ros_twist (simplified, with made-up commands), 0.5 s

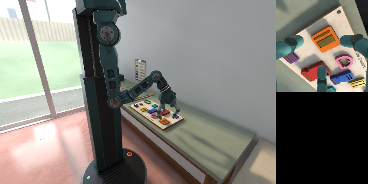R 269 244 65, -2 6 -100, -88 -47 -1, 69, tips 0 -43 152, 37 21 152, -37 21 152. Base. Camera 697 -277 463, -75 55 -36, 59 81 0

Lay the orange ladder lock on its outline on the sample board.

twist: {linear: {x: 0.069, y: 0.073, z: 0.021}, angular: {x: 0.60, y: 0.38, z: -0.83}}
gripper: {position: 0.130}
thumb: {thumb_x: 0.000, thumb_y: -0.054, thumb_z: 0.001}
index: {index_x: 0.049, index_y: 0.028, index_z: 0.001}
middle: {middle_x: -0.048, middle_y: 0.028, middle_z: 0.001}
cmd_vel: {linear: {x: 0.000, y: 0.000}, angular: {z: 0.000}}
